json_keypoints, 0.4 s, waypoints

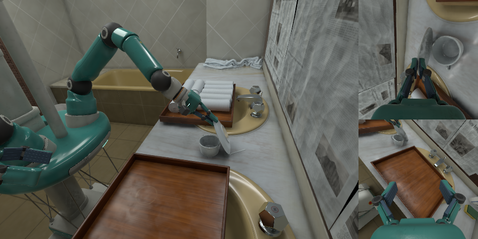R 477 -323 267, 69 47 -54, 70 -63 34, 96. L 726 91 132, 76 5 -65, -63 -15 -76, 4. Camera 796 -478 491, -28 81 -52, 96 28 -9
{"right": {"points": [393.3, -379.8, 332.2, 436.3, -286.6, 247.1, 517.0, -360.0, 286.6]}, "left": {"points": [634.3, 85.0, 210.0, 718.1, 89.1, 123.4, 733.1, 92.6, 141.3]}}

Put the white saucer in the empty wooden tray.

{"right": {"points": [393.1, -379.7, 332.3, 436.1, -286.6, 247.2, 516.7, -360.0, 286.8]}, "left": {"points": [648.0, 95.7, 268.5, 730.7, 83.1, 181.9, 743.5, 91.0, 195.3]}}
